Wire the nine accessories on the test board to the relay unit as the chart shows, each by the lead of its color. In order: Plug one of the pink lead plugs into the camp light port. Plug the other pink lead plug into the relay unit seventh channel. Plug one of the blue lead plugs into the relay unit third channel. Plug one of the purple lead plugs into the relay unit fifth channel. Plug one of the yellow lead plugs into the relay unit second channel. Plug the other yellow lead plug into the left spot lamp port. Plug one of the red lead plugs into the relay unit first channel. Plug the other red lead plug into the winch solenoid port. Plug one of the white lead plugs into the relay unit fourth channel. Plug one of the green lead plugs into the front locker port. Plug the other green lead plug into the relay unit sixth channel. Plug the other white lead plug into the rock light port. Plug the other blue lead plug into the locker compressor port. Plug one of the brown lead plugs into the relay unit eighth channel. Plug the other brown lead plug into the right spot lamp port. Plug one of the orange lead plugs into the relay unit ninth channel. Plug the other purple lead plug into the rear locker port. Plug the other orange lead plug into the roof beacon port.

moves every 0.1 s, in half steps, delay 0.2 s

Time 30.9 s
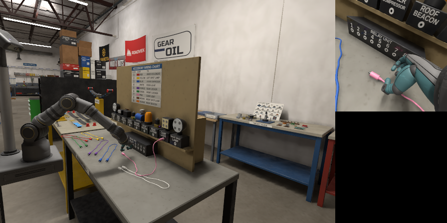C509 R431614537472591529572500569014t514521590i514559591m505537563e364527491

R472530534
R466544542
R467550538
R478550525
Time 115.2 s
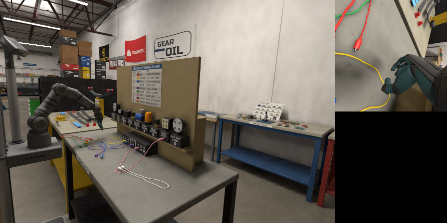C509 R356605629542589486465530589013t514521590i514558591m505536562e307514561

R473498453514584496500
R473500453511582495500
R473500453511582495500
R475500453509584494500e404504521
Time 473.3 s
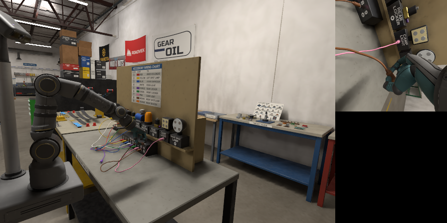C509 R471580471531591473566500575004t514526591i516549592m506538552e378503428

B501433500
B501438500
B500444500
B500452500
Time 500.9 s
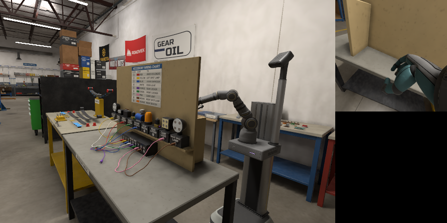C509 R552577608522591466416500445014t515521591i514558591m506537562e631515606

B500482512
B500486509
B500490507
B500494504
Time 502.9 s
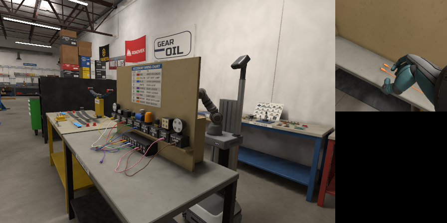C509 R496577651524591467419500441014t515521591i514558591m506537562e576515653

hold
hold
hold
hold
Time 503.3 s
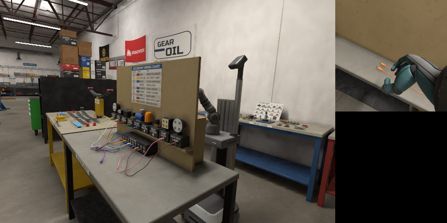C509 R493576653524591467419500441014t515521591i514558591m506537562e571515657

hold
hold
R479504477
R458510453500498500500
R435526426500496500500
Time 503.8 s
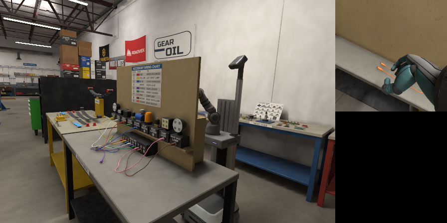C509 R493577653524591467419500441014t515521591i514558591m506537562e571515657

R422540411500494500500
R419560406500494500500
R422578409
R428596416500496500500
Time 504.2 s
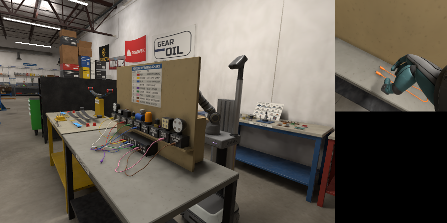C509 R483581642525591468421500439014t515521591i514558591m506537562e564521654

R434610424
R446620438501498502500
R458624451501498502500
R473614470
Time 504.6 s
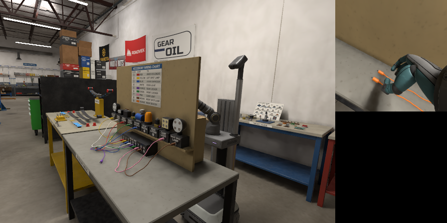C509 R474594631526591468422501438014t515521591i514558591m506537562e556530652

R485596483
R494564493
R499536498
hold
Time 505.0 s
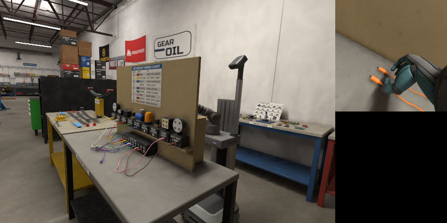C509 R470610626526591469422500437014t515521591i514558591m506537562e550541650

hold
hold
hold
R512516484500504500500
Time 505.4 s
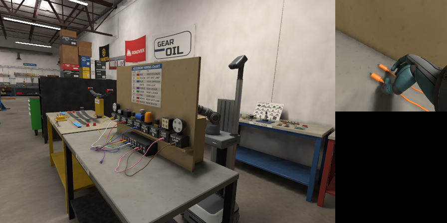C509 R470614626525591469422500437014t515521591i514558591m506537562e549543651

R523534469500506500500
R529548461500508500500
R526554466
R519552478500506500500
R511548487e493514489
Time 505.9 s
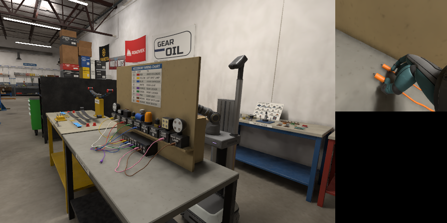C509 R473618622525591468420500439014t515521591i514558591m506537562e550541649

R505534495
hold
hold
Rt500502499i500497500
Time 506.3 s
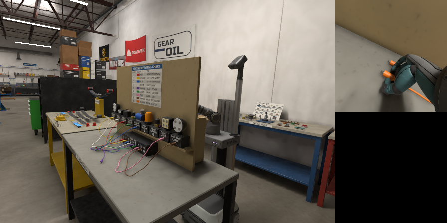C509 R475624620524591467419500441014t515521591i514558591m506537562e549542648

Rt500505499i501495500
hold
Ri501495500
Rt499498500i500495500
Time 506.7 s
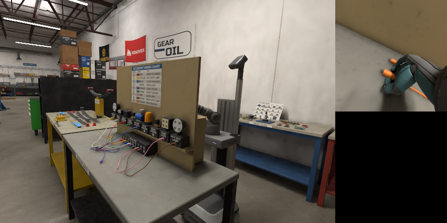C509 R475625620524591467419500441011t515522590i514556591m506537562e549542647

Rt499497500i500495500
Ri500495500
Ri501495500
Ri501495500
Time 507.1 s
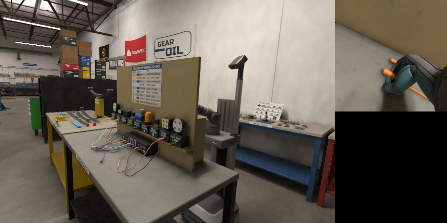C509 R475625620524591467419500441007t514523590i515550592m506537562e549542647

Rt500502500i500498499
Rt501509497i501494495m500500498
Rt501515494i502490492m500500497
Rt502515493i503488491
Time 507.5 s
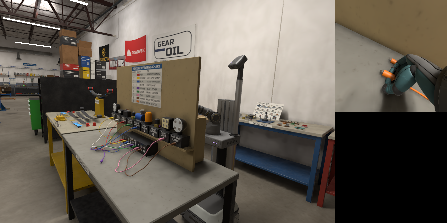C509 R475625620524591467419500441007t514522590i516546592m506537562e549542647

Rt502515494i503486492m500500497
R501500498t502514494m500500497
hold
Ri503485491m500500497
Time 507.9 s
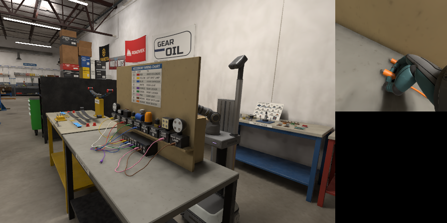C509 R475625620524591467419500441003t514526590i516547591m506537559e549542647

hold
hold
Rt501507497i502492496
Rt500500499i500499500m500500501
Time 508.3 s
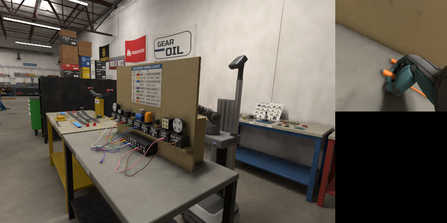C509 R475625620524591467419500441003t514526590i516547592m506537556e549542647

Rt500499500i499501500
Rt500498500i498501499
Rt500498500i499502499
Rt500497500
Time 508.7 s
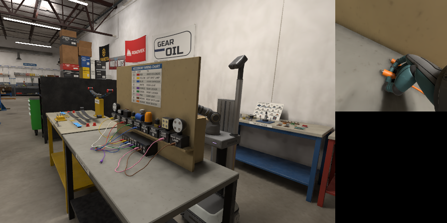C509 R475625620524591467419500441005t514525590i516548593m506537556e549542647

Rt499492501i498511499m500500503
Rt499491501i498512499m500500504
Rt499492501i499508500m500500505
Rt499495500i500502500
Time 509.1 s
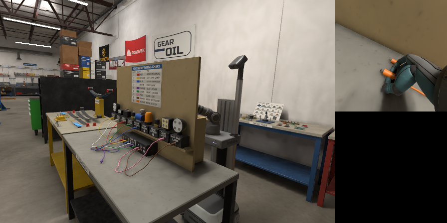C509 R475625620524591467419500441010t514521590i515551592m506537557e549542647

R499492502t499497500
R497472505t499499500i500499500m500500501
R492454515t500504500
R483442527
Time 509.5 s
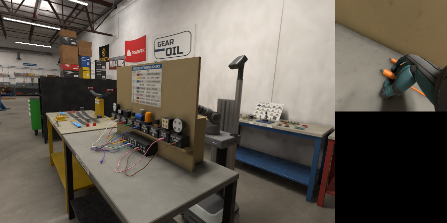C509 R475625620524591467419500441021t514515590i514559591m506537561e549542647

R476442535t501504500
R475450538t500502500i500498500
R481464530t500507498i501492497m500500498
Rt500501500i500499500m500500501
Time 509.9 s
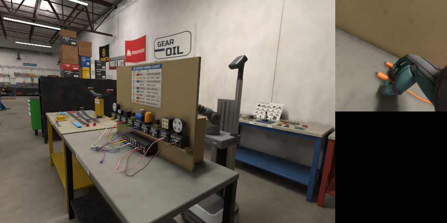C509 R473618623524591467419500441017t514518590i514559591m506537562e550540648

Rt501506499i501495499m500500499
Rt500499501i499504502m500500501
R498498501
hold
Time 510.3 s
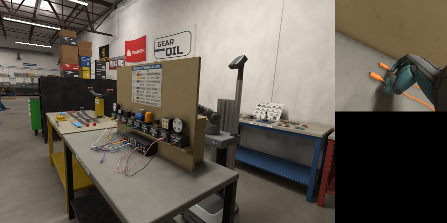C509 R470614626524591467419500441011t514522590i515555590m506537562e550541650

hold
R500498500
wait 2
R500498500
hold
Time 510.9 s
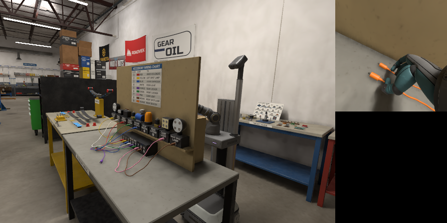C509 R470614626524591467419500441013t514521590i514558592m506537562e550541650

R500498500
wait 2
R514516482500496500500
R526532464500494500500
R531546454
R528552457500494500500
R519552470
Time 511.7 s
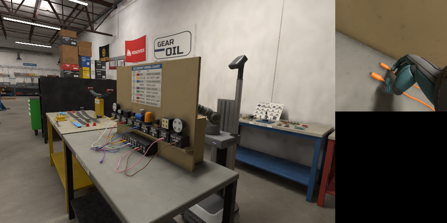C509 R471615625524591467420500440013t514521590i514558592m506537562e550541649

R510548483
R504536493
hold
hold
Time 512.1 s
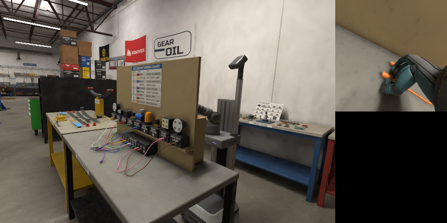C509 R475623620525591468421500438013t514521590i514558592m506537562e549542648

Rt500503500i500497500
Rt501505500i501495500
hold
Ri501495500
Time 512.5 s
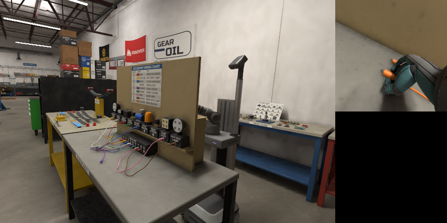C509 R475625619525591468421500438013t514521590i514557592m506537562e549543648

Ri500495500
Rt499497500i500495500
Rt499498500i500499500
Rt500504498i501496497m500500499
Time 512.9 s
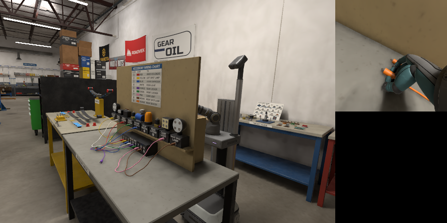C509 R475625619525591468421500438006t515525591i515551592m506537562e549543648

Rt501512495i502491494m500500497
Rt501513494i502489493
Rt501510496i502490496m500500497
Rt501507498i501493498m500500497
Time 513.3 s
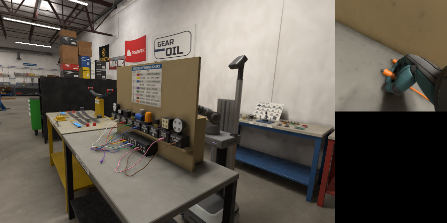C509 R475626619525591468421500438004t515526590i516549590m506537561e549543648

R500486500i501493497
R502464499499502498500t501507497m500500497
R502440501495506497500
R503420503488514493500
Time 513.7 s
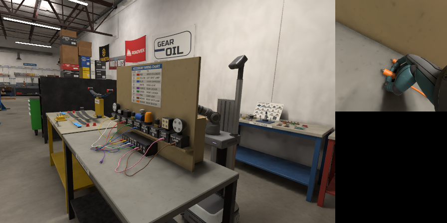C509 R475625619525591468421500438003t514526590i515548591m506537557e549543648

R504404507480522489500m500500498
R507390511473528484500
R509380512468534482500
R509372512464536483500m500501499
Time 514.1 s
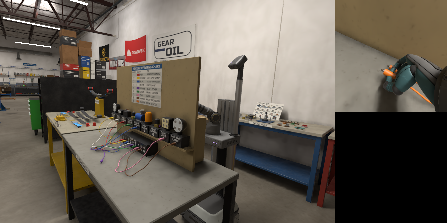C509 R476615620525589463418499442003t514526590i515548591m506537555e552537648

R509368512462538483500e548438510
R509362512463538485500
R511358510461536486500
R511352510460536488500
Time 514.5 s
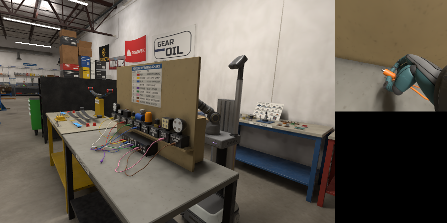C509 R477597621525579444409499458004t514526590i515548591m506538553e558528651

R511348510458534489500
R509344510458532491500
R508342508458528491500
R506342507457524493500
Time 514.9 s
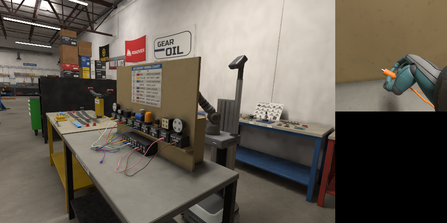C509 R478575622517565426403499476004t514526590i515548591m506538553e567519652

R505342503457518495500
R502342501456514497500t501508496i501492495
R501342502456512497500t501510495i502490494
R501342504456508497500t501512495i502489494
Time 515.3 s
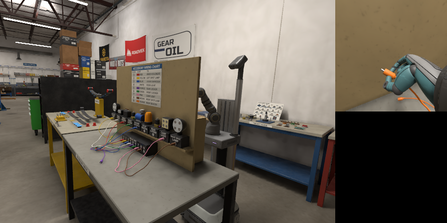C509 R479551622509546412400500490004t514526590i515548591m506538553e575513654

R501342502456506497500t502513494i503488493
R500342500456502497500t502514493i502487492
R500342500456502499500
R500342500456500499500t503516492i503485492
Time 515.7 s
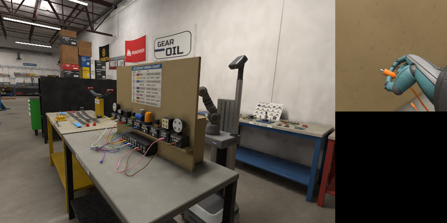C509 R479527622504526403400500496003t514527590i518548591m506538553e579510655

R500342500456500499500
R502344499456500499500
R504344499456500499500
R510344497456500499500
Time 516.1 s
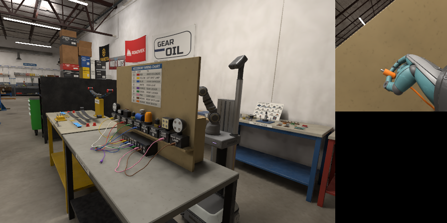C509 R479500622504501400400500496003t514527590i516548592m506538553e579511655

R517344495458500499500
R529344494459500501500
R543350499463500500500
R560360509465500501500
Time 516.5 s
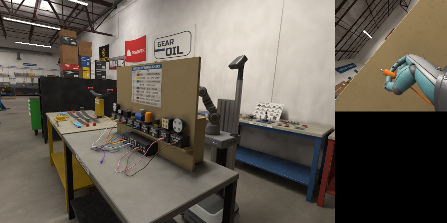C509 R480479622504482402400500496003t514527590i515548592m506538553e578511656

R573378526471500500500
R581402547479500499500
R584426567485500500500
R586448583
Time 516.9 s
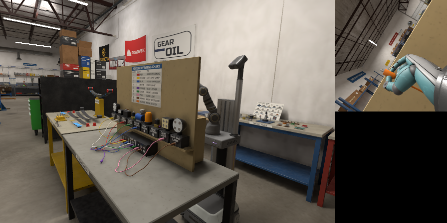C509 R487457623504465406400500496003t514527590i515548592m506538553e582509655

R582464584
R573474580
R555482560
R533488539
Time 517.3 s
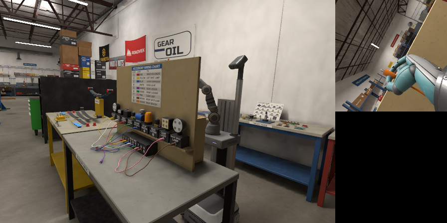C509 R500447634503459409400500496003t514527590i515548592m506538553e590506657

hold
hold
hold
hold
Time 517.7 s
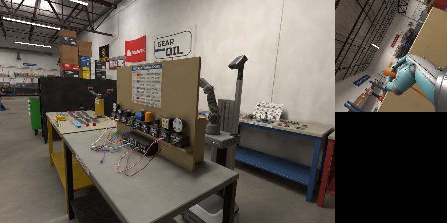C509 R507445642504459409400500496003t514527590i515548592m506538553e594505658

hold
hold
R498502499
R497502497
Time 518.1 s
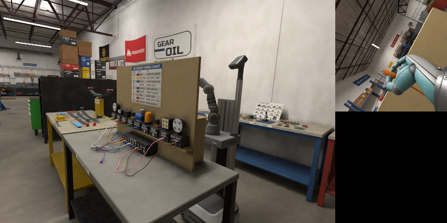C509 R507445642504459409400500496003t514527590i515548592m506538553e594505658

hold
hold
R498500499
hold
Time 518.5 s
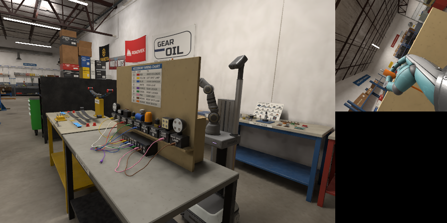C509 R507445642504459409400500496003t514527590i515548592m506538553e594505658

hold
hold
hold
hold
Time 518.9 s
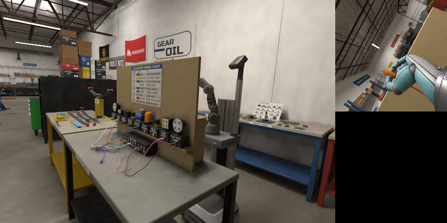C509 R507445642504459409400500496003t514527590i515548592m506538553e594505658

Rt503515493i503485490
hold
hold
hold
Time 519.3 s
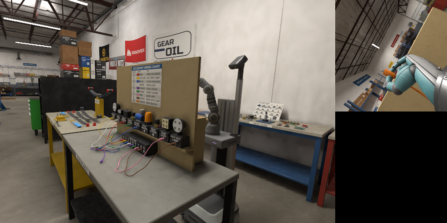C509 R507445642504459409400500496003t514527590i516548592m506538553e594505658

hold
hold
hold
hold
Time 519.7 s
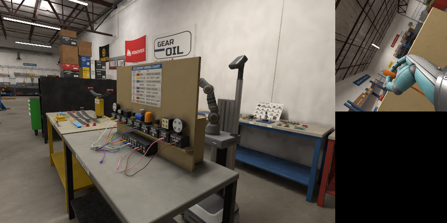C509 R507445642504459409400500496003t515527590i516548592m506538553e594505658

hold
hold
hold
hold
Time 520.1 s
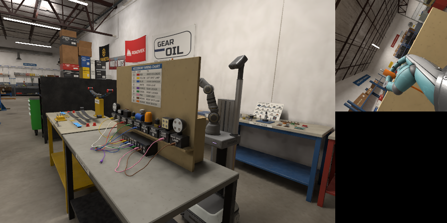C509 R507445642504459409400500496003t515527590i516548592m506538553e594505658

hold
hold
hold
hold
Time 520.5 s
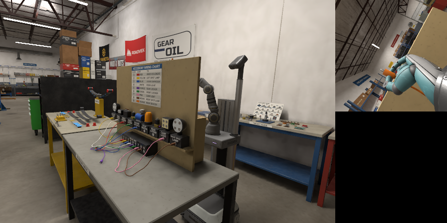C509 R507445642504459409400500496003t515527590i516548592m506538553e594505658

B500506500
B499517500
B498531500
B497543500
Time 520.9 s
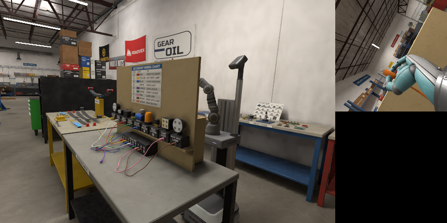C509 R507446642504459409400500496003t515527590i516548592m506538553e596505656

B496554500
B496562499
B496567499
B496569500
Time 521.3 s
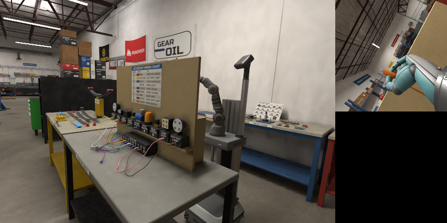C509 R517445631504459409400500496003t515527590i516548592m506538553e605505646

B495569500
B495566500
B496561499
B497553500
